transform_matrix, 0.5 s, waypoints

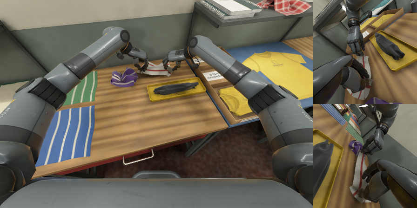R 715 -84 842, 27 14 -95, 20 96 20, 28, tips 17 25 124, 26 70 124, 6 69 124, -13 40 66. L 684 84 857, 1 0 -100, -36 93 0, 0, tips 18 -43 122, 24 -57 124, 6 -53 122, -14 -43 57. Base. Head 0 55. Camera 122 0 1305, 57 0 -82, 0 -100 0
right matrix: -0.942 0.203 0.268 0.715 0.247 0.959 0.140 -0.084 -0.229 0.198 -0.953 0.842; gripper: 0.028; thumb: 0.017 0.025 0.124; index: 0.026 0.070 0.124; middle: 0.006 0.069 0.124; ring: -0.013 0.040 0.066
left matrix: -0.934 -0.356 0.011 0.684 -0.356 0.934 0.001 0.084 -0.010 -0.003 -1.000 0.857; gripper: 0.000; thumb: 0.018 -0.043 0.122; index: 0.024 -0.057 0.124; middle: 0.006 -0.053 0.122; ring: -0.014 -0.043 0.057
base: 0.000 0.000 0.000
head: -0.001 0.959

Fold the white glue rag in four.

right matrix: -0.966 -0.057 0.252 0.715 -0.022 0.990 0.140 -0.066 -0.257 0.130 -0.958 0.828; gripper: 0.029; index: 0.025 0.070 0.124
left matrix: -0.934 -0.356 0.010 0.684 -0.356 0.934 0.000 0.084 -0.010 -0.003 -1.000 0.856; thumb: 0.019 -0.057 0.116; index: 0.023 -0.049 0.121; middle: 0.006 -0.050 0.121; ring: -0.013 -0.042 0.057
